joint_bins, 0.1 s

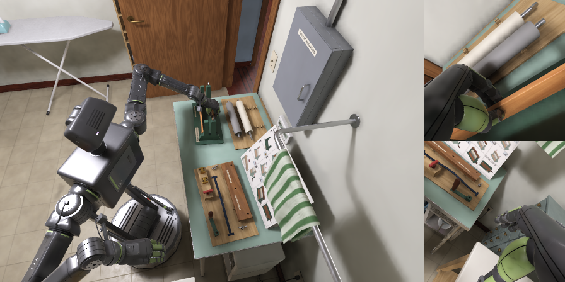R joints 94 82 -57 130 -76 82 -162, 340 -258 292, 1 0 -100, 82 57 1, 96, tips 15 -12 123, 21 106 124, 4 106 125, -13 107 122, -28 104 102. L joints 79 117 -99 109 66 -35 34, 292 612 63, 4 3 -100, -88 -47 -5, 3, tips 15 -38 124, 23 -55 126, 6 -56 125, -10 -43 56, -22 -42 51. Torso joints 448. Base. Camera 595 -357 1212, -17 56 -81, 94 34 3

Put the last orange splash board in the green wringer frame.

128 128 128 128 128 128 128 255 128 128 128 128 128 128 128 128 128 128 128 128 128 128 128 128 128 128 128 128 128 128 3 127 133 129 128 125 129 128 126 129 128 128 128 128 128 128 128 128 128 128
